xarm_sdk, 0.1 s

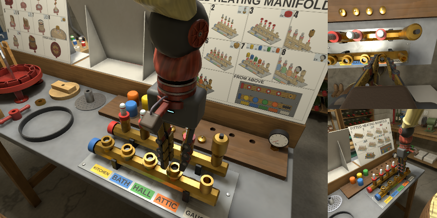R 380 -290 961, 0 0 -100, -27 -96 0, 25. Base. Camera 86 -332 1322, 78 17 -60, 21 -98 -2
arm.set_servo_cartesian([380.4, -290.0, 961.0, 179.8, 0.0, -15.7])
arm.set_gripper_position(162)
base.move(0.0, 0.0, 0.0)

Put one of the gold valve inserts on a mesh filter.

arm.set_servo_cartesian([395.5, -283.2, 997.4, 179.8, -0.1, -15.7])
arm.set_gripper_position(226)
